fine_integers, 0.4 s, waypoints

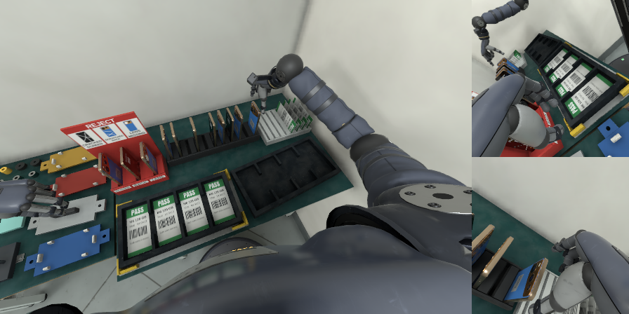R 617 -264 194, 0 6 -100, 100 6 0, 63, tips 15 -6 124, 15 100 126, 6 44 74, -10 40 66, -22 39 60. L 367 400 211, 1 -17 -99, 11 98 -17, 28, tips 15 -26 125, 23 -68 125, 6 -68 125, -10 -40 66, -21 -39 60. Base. Camera 116 -20 674, 50 -15 -85, -29 -96 0
61702,-26422,19409,-21256,-22561,-698,6258,1495,-592,12436,1526,9955,12570,606,4377,7410,-1007,3985,6611,-2166,3858,5965,36665,39981,21128,1718,31030,-2646,2760,1540,-2566,12461,2345,-6822,12521,582,-6829,12507,-953,-4012,6583,-2083,-3900,5976,0,0,0

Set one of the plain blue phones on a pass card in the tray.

61711,-26154,15821,-21295,-22411,-631,5731,1495,-92,12436,1526,9755,12570,655,4384,7447,-1011,3978,6615,-2142,3854,5960,36666,39979,21126,1719,31030,-2647,2793,1529,-2571,12464,2343,-6827,12519,584,-6812,12501,-955,-4012,6580,-2060,-3902,5992,-1,0,1
